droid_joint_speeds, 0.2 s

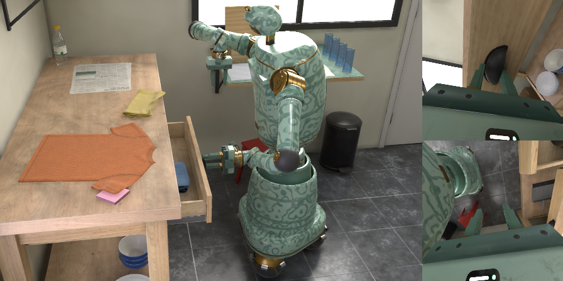R joints 115 32 -76 137 -110 118 -23, 326 -102 968, 0 0 -100, 100 1 0, 45. L joints 38 59 -92 124 -39 -99 54, 442 246 769, 100 1 1, 1 0 -100, 33. Torso joints 201. Base. Camera 679 1768 1737, -15 -86 -49, -99 16 1

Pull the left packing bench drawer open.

[0.00, 0.00, 0.00, 0.00, 0.00, 0.00, 0.00, 0.59, -0.14, 0.02, -0.02, 0.08, -0.08, -0.12, 0.02, 0.79, 0.000, 0.000, 0.000, 0.00]
